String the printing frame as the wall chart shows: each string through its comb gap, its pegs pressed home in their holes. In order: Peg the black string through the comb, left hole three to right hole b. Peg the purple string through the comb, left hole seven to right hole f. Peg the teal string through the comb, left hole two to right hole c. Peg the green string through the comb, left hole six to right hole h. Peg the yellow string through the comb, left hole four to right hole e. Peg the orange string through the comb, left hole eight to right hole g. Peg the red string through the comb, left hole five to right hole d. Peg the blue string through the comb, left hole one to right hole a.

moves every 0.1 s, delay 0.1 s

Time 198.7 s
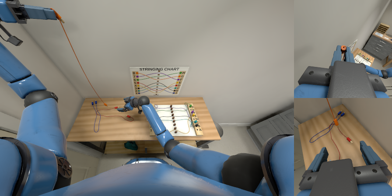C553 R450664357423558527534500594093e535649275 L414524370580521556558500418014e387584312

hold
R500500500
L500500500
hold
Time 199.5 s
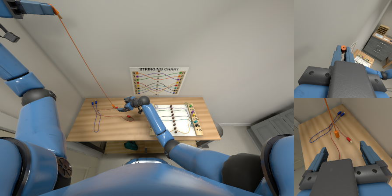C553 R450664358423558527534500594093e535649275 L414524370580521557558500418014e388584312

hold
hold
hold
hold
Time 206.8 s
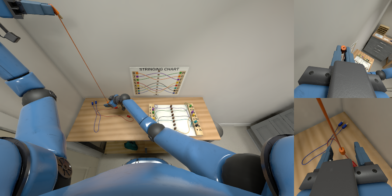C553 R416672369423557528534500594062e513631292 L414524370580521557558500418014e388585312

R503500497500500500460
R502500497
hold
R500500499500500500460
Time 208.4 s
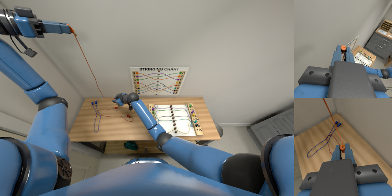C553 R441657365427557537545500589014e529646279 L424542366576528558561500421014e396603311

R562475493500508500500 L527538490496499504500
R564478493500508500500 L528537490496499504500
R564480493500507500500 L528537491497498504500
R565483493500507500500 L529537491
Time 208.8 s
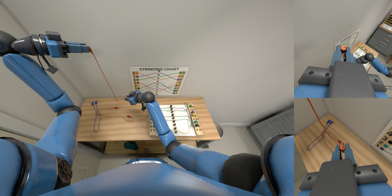C553 R469646362432557546556500583014e541651271 L437559362573536559563500422014e407617308

R565485494500507500500 L529536492499498501500
R566487494500507500500 L529535492498498502500
R566488494500507500500 L529535492498499502500
R567490495499507499500 L529536493498499503500
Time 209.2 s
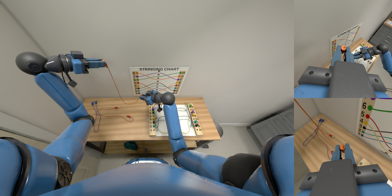C553 R501639358437557554565501576014e549654264 L451578357570539560565500424014e420631301

R567493496499506499500 L529536494497498503500
R567494496500506500500 L530536494497498503500
R568495496500506500500 L530537495497498504500
R568497496500506499500 L530537495496499504500
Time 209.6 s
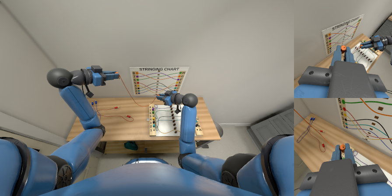C553 R527636356442557558571501570014e555654261 L463592355566544560567500426014e433642291

R568499497500506499500 L530536495495499505500
R568500498500505500500 L530537496496498504500
R569501499500505500500 L530538497497499503500
R569503499500505499500 L529538497497499503500
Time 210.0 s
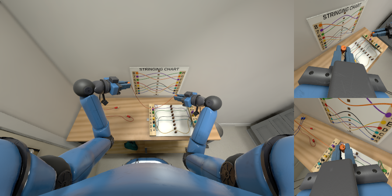C553 R561636354448557563577501563014e563653263 L478611353562553559569500428014e444649279

R568504499500504499500 L529538497498499502500
R568505500500504500500 L529538498499499501500
R567506500500503500500 L528537499499499501500
R561506500500502499500 L526534499499499501500
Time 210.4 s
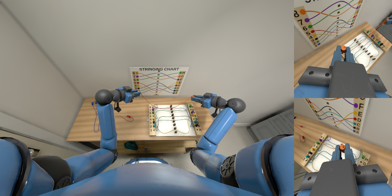C553 R590638354451557566581501559014e574650267 L491628353559556558570500429014e448654265

R553506500500502499500 L523531499
R542504500 L518525499500500501500
R531503500 L512518499
R517501500 L506510499
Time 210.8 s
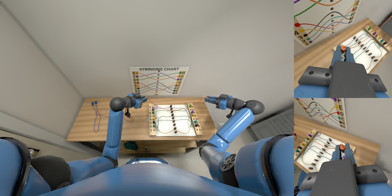C553 R608640353452557567581500558014e584646270 L499639352558557558570501429014e448655257

R505500500500501500500
hold
L500499500
hold
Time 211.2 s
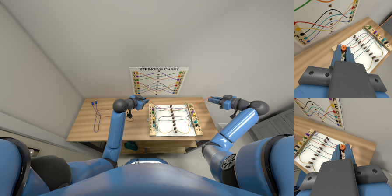C553 R611641353453557567582500557014e585646270 L500640352558557558570501429014e449655257

hold
hold
hold
hold
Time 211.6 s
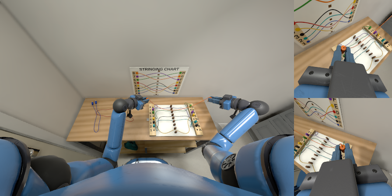C553 R611641353453557567582500557014e585646270 L500640352558557558570501429014e448655257

hold
hold
hold
hold
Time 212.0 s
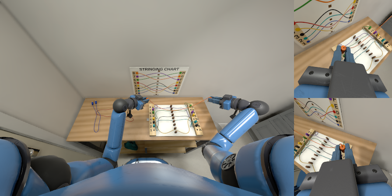C553 R611641353453557567582500557014e585646270 L500640352558557558570501429014e448655257

hold
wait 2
R498511500500499500500 L503512501
R494524501 L507524502499501499500
R489533501500498500500 L511532501
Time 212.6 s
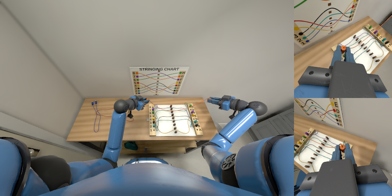C553 R610646354452557567581500558014e583647269 L501646353559557557570500428014e448655255

R483536500500496499500 L516535501500502500500
R472531500500494499500 L526532502500505500500
R463526501500492500500 L536526503500508500500
R459522502500489500500 L541521505500511500500
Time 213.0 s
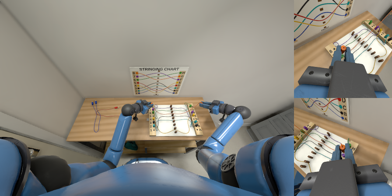C553 R598660354447558562576500565014e575651265 L513660354563557553564500424014e449655254

R459521503500486500500 L541520507500513500500
R464525505500484500500 L535524512500515500500
R474529508500482500500 L526529518500517500500
R489527511499480500500 L512528522500519500500
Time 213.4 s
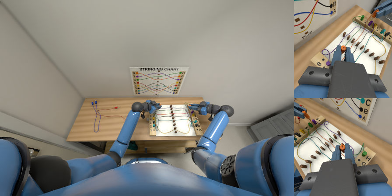C553 R582673357431557544554500584014e572651268 L529673360574558534542500409014e454653265

R502523512499479500500 L497522523500519500500
R518513511500481500500 L481512521500518500500
R529505508500484499500 L470504516500515500500
R532501504500489499500 L467502509500510500500
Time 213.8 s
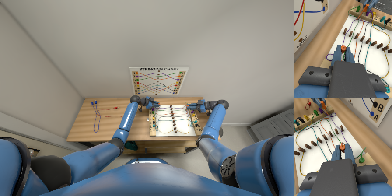C553 R591678361422557524529500596014e584640283 L520678368581557515519500402014e454648280

R528503500500494500500 L471503503500506500500
R518508499500497500500 L481508501500503500500
R509512499 L491513500
R503509500 L498509500
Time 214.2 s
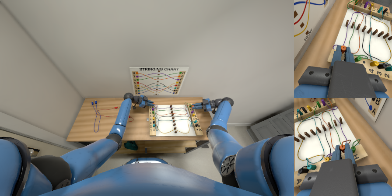C553 R597681362420557521525500597014e593633290 L513681369581557512515500401014e452647283

hold
R500500500500500499500
hold
hold
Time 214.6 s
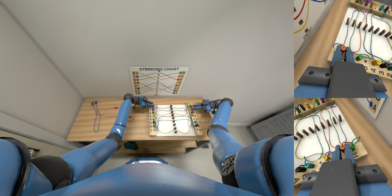C553 R598682362421558521525500597014e593633290 L513682369581557512515500401014e452647283

hold
hold
L499500500
hold
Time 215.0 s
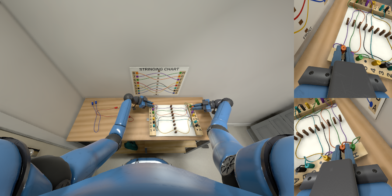C553 R598682361421558521525500597014e593633290 L513682369581557512515500401014e452647283

hold
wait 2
R500501500 L500501499
R499503500 L500503499
R499505500 L500505500
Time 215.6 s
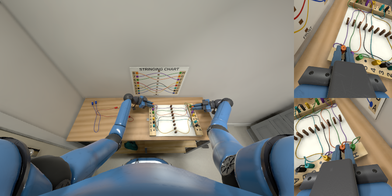C553 R598683362421558521525500597014e593633290 L513683369581557512515500401014e452647283

R499505500 L500505500
R500505500 L500505500
R500505500 L500505500
R501505500 L500505500
